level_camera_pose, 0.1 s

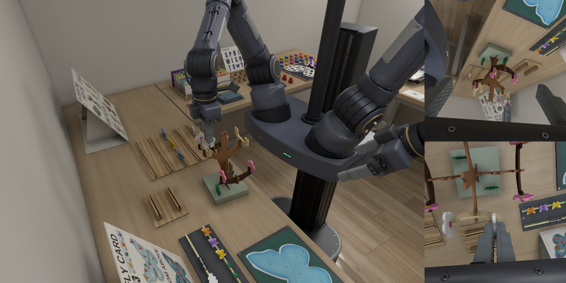R -29 466 675, 3 100 -6, 38 -7 -92, 4. L 310 417 486, -52 73 44, -64 0 -77, 110. Base. Camera 731, -2 58 81, 100 4 0
R493616419503600494538493408004 L578604372448573544436500423110 B500500500

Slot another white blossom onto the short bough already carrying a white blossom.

R493619418502600495538494408000 L578604371448573544436500423110
